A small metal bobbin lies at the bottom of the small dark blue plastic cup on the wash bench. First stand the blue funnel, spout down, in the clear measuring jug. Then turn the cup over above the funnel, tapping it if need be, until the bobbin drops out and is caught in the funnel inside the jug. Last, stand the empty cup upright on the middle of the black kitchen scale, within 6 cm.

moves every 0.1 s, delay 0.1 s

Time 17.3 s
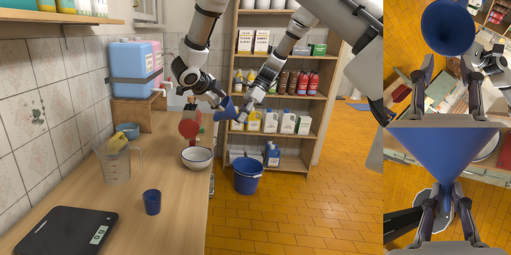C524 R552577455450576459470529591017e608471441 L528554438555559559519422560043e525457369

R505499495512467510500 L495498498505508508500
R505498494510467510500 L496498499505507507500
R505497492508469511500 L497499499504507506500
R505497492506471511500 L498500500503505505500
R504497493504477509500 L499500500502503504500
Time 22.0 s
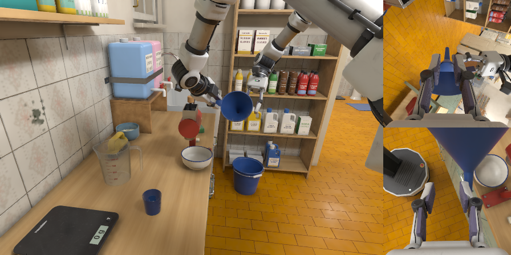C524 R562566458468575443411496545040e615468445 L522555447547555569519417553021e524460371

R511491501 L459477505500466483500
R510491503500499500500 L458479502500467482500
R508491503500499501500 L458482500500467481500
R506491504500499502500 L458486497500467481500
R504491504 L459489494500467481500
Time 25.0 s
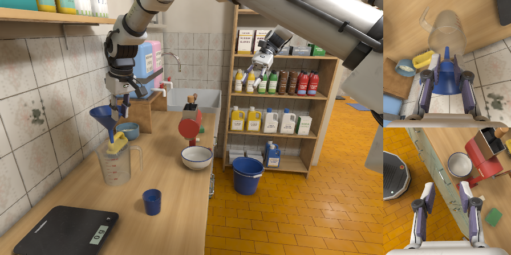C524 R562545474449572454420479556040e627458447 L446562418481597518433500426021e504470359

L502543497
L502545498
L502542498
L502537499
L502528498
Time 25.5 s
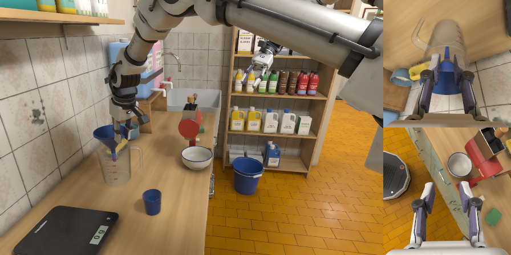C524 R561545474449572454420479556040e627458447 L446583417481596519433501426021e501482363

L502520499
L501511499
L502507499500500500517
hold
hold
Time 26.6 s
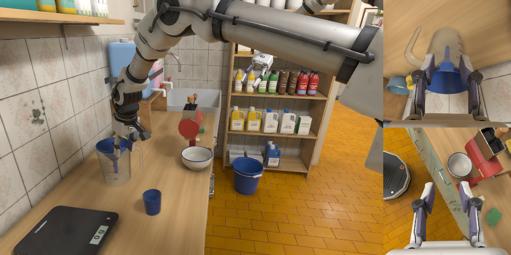C524 R561545474449572454420479556040e627458447 L446590417481596519433501426045e500485364

L514486478494512503521
L514497465492520506500
L513511457494527509519
L514525458502530509500
L516531464510529507500
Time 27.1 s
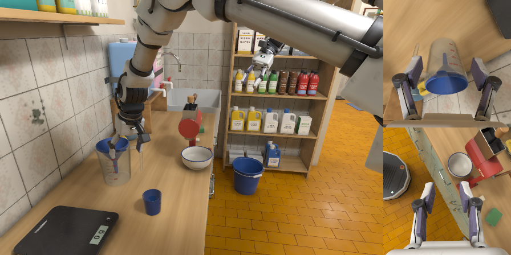C524 R562545474449572454420479556040e628458447 L452590403476595518414488450085e497476354

L521529472516524503500
L527522478517519499500
L532518481518516497500
L536519476517516495500
L536522468516516495500
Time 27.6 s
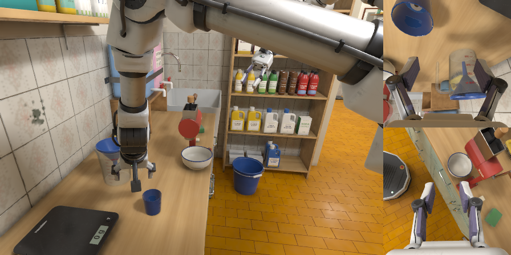C524 R561545474449572454420479556040e627458447 L462603391487585550402495482085e485484335

L529520468511513497500
L518517474506509499500
L509510485502505500500
hold
hold
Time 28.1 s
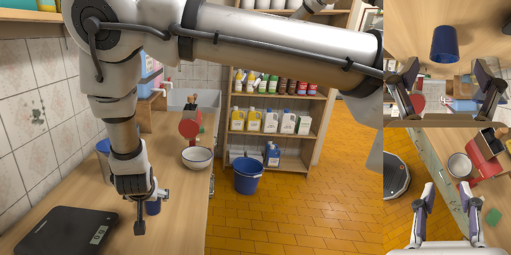C524 R561545473449572454420479556040e627458447 L472611379499578562400500499085e480493323

hold
hold
L501503502499500500495
L501509507499500500489
L502516515
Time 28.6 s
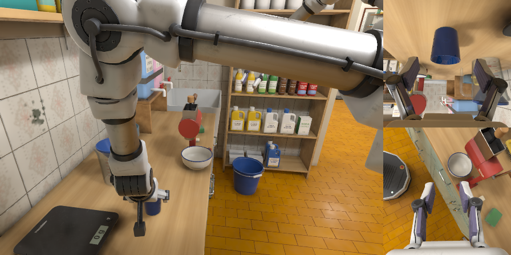C524 R561545473449572454420479556040e627458447 L472612380499579562400500499081e480494327

L503521520500500500497
L503522520
L503519517
L503512511
L502507506
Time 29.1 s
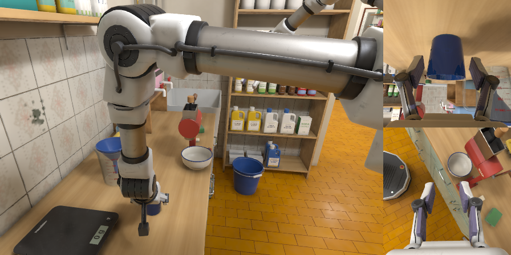C524 R561545474449572454420479556040e627458447 L472622389500579561400501499072e484503342

hold
hold
hold
L501499500499500500475
hold
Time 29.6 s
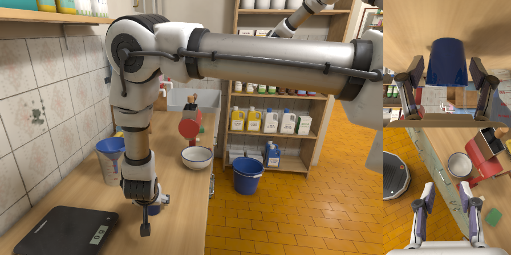C524 R561545474449572454420479556040e627458447 L473623390500579562400500499072e484503343

hold
hold
hold
hold
L501491501501499500490
L500482504502497499500
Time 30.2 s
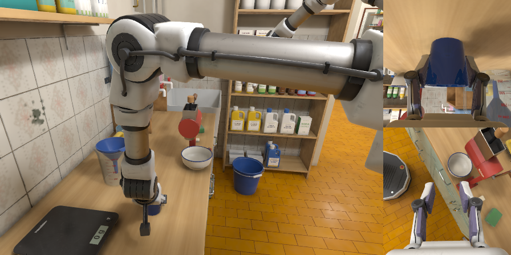C524 R561545474449572454420479556040e627458447 L472623390500579561400501499054e484503343

L498467513505492496500
L497457522509487492500
L493447533513481487500
L490444540516478484500
L486443544518477483500
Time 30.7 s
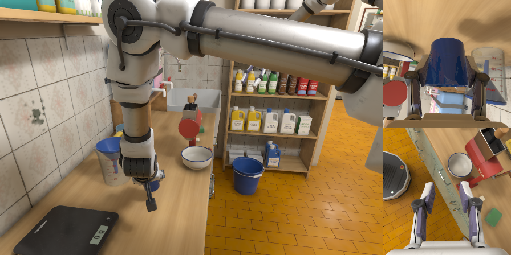C524 R561545474449572454420479556040e627458447 L469602402495569572405519475054e486489341

L482444545518477483500
L475448544518477484500
L468453544518477485500
L460464544518477486500
L453475544517476488500
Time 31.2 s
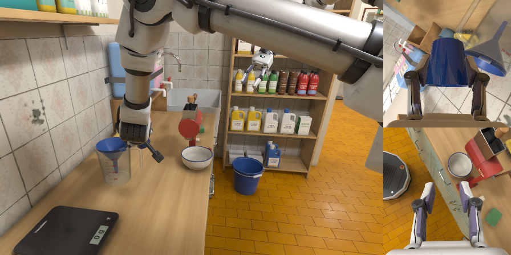C524 R561545474449572454420479556040e627458447 L457579423482551584427551454054e490482347

L451488542515477490500
L454497537513479492500
L466502528511484495500
L480503517508489498500
L491502507
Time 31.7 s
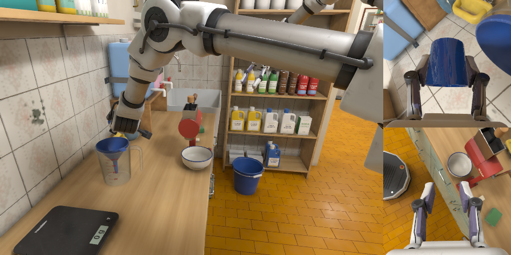C524 R561545474449572454420479556040e627458447 L435576442460535585454572448054e495496361

L498501501501498500500
hold
L502500499
hold
L501499500501499499500
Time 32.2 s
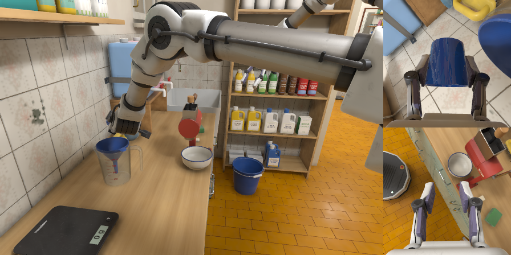C524 R562545474449572454420479556040e628458447 L434576443459534584455573448054e495497362

L501499499503497496500
L501499499506495492500
L501499498509492487500
L500499498512490483500
L500498498513489481500
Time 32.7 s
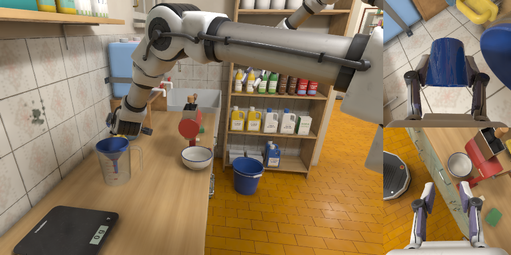C524 R561545474449572454420479556040e627458447 L434576443456532584474585454054e496498363

L499498498514489481500
L499498498515489481500
L499499497515488481500
L499500497515488481500
L499500496516489481500
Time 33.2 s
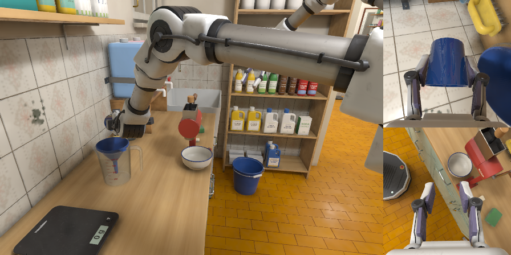C524 R561545474449572454420479556040e627458447 L433576442449527582512596476054e497499364

L499500496517489482500
L499500496517489483500
L499500496518489483500
L498500495519489484500
L498501494520489485500
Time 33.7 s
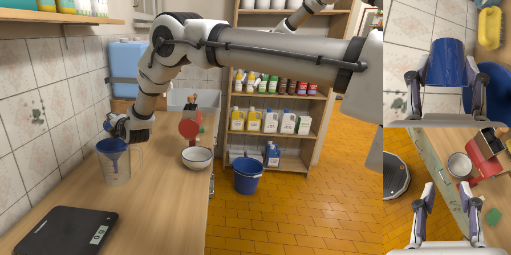C524 R561545474449572454420479556040e627458447 L431577440441520579543590510054e497502366

L498501493521490485500
L498500493521490486500
L498498493521490487500
L499496493522490488500
L499494493524491490500
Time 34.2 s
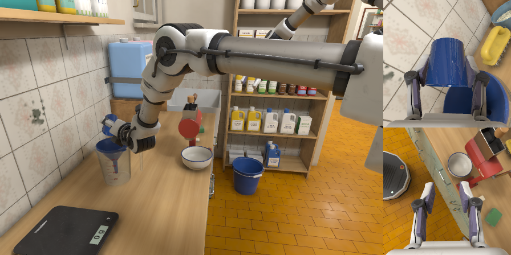C524 R561545474449572454420479556040e627458447 L430577437432508573558566548054e498506368

L500492493525491491500
L501491492525492493500
L501490492525491494500
L502491492524491497500
L504491492523491499500
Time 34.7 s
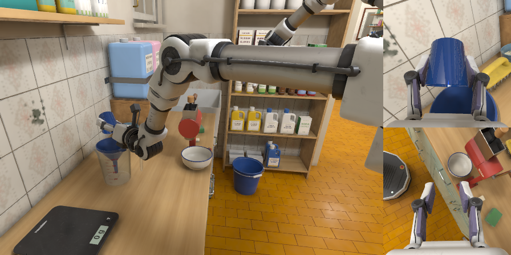C524 R561545474449572454420479556040e627458447 L429573433422488561555532577054e501512371

L504492492519491502500
L504494494514493502500
L503496496508495502500
L502497497504498501500
hold
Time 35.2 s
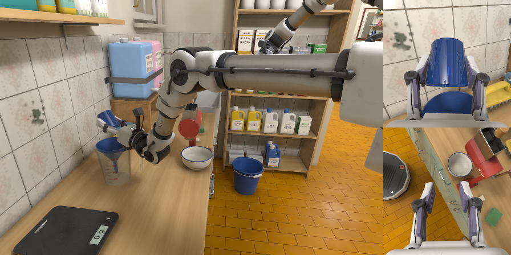C524 R562545474449572454420479556040e627458447 L430571431417475549547515587054e505517374

hold
hold
L494498494496502498500
L485499488492505495500
L476501477485509490500
L472505467480512485500
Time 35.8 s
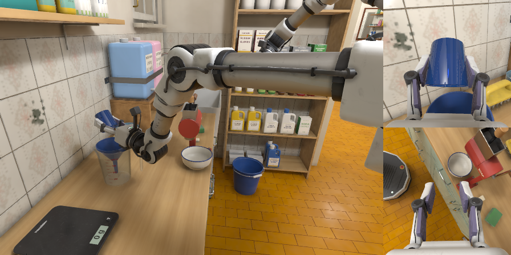C524 R562545474449572454420479556040e628458447 L426571429418482554551519584054e499511369

L475511460475513482500
L481517459472512481500
L489522460470512482500
L493525462468511484500
L497528463466511487500
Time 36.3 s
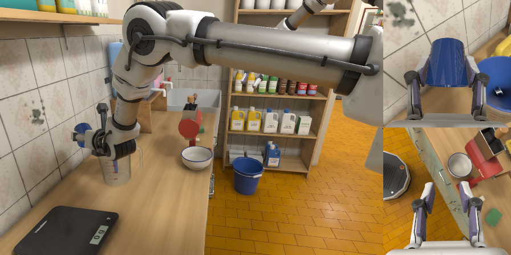C524 R561545473449572454420479556040e628458447 L416579410432531566573533559054e486495345

L499528465465510490500
L501527464465510493500
L503526464465511495500
L504524464465511496500
L505523465465512497500
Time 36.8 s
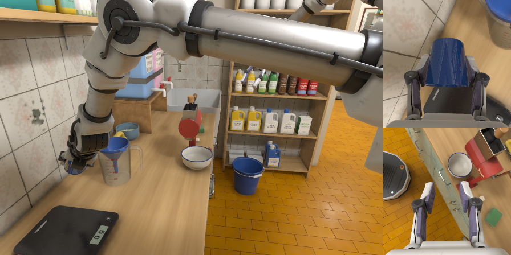C524 R561545474449572454420479556040e627458447 L415593394448570549585546525054e484492338

L507521467466513498500
L508519468466514499500
L509516469466514499500
L509514469466514499500
L509511472466515499500
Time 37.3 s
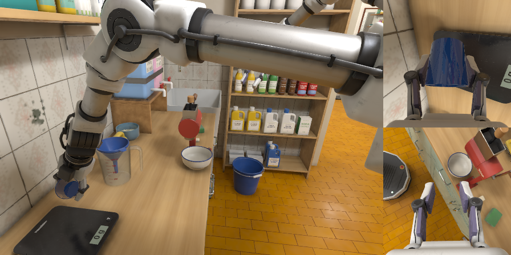C524 R561545474449572454420479556040e628458447 L417604376458591508586542472054e485497343

L509510474467516500500
L508508476467517500500
L508507479468517501500
L507507484471515501500
L506510489476513501500
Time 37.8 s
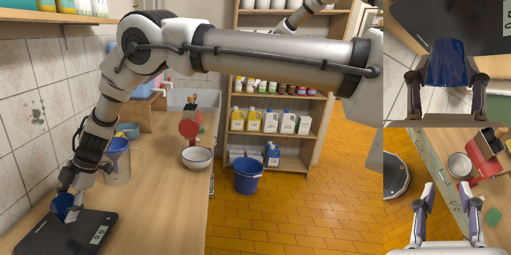C524 R561545474449572454420479556040e627458447 L419609363455584470572515433054e488504351

L505515493484509500500
L504519496491506500500
L503518499496503500500
L503514499
L502509500
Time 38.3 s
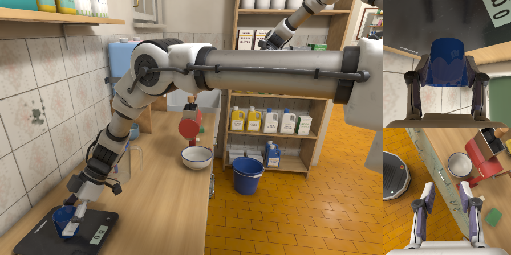C524 R561545474449572454420479556040e627458447 L420617361451576458564499423054e490515356

L502504500501500501523
L502501500
L502500499500500500500
hold
hold
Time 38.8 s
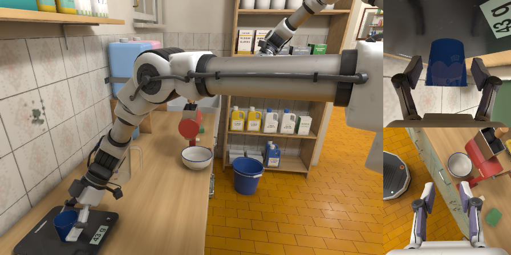C524 R561545474449572454420479556040e627458447 L420619361451576458564499423078e490517356

hold
hold
hold
L503498499
hold
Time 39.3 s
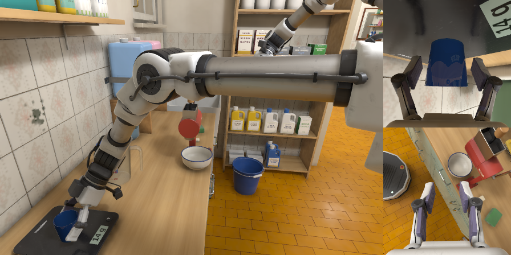C524 R561545474449572454420479556040e627458447 L420619361451576458564499423078e490516356

hold
hold
L505493502
L509487506
L514476511
L518466514500499500500
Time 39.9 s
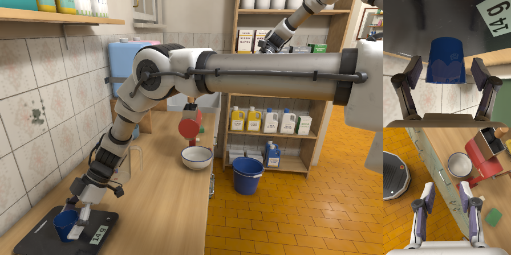C524 R561545474449572454420479556040e627458447 L422616362451576459564500423078e491511357

L519454515
L518447514
L517442512
L515444509
L512455506
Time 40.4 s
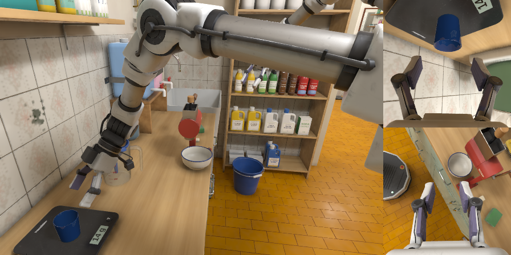C524 R561545474449572454420480556040e627458447 L430593369450577459564500423078e495487357

L508470503
L504484502
hold
hold
hold
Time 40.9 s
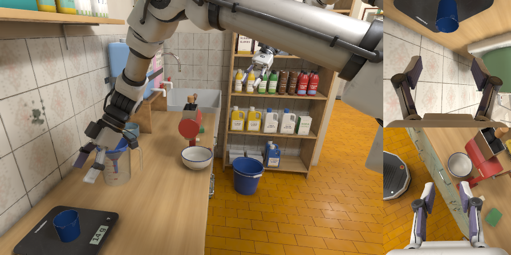C524 R561545474449572454420479556040e627458447 L433582371451577458564500424078e496481356

hold
hold
hold
L502499499
hold
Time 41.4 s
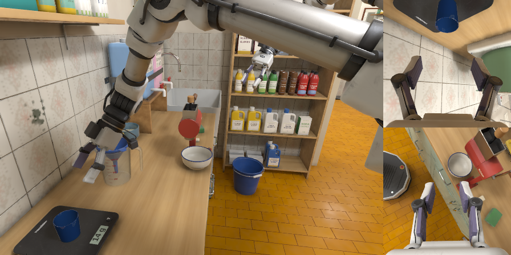C524 R561545474449572454420479556040e627458447 L433582371451577458565499424078e496481356

hold
hold
hold
hold
hold
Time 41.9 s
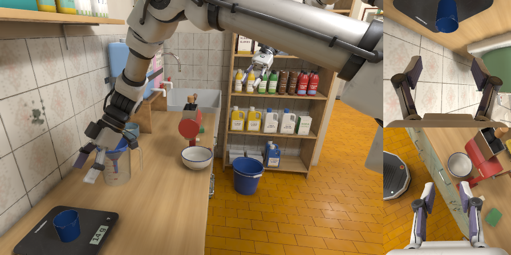C524 R561545474449572454420479556040e627458447 L433582371451577458565499424078e496481356

done
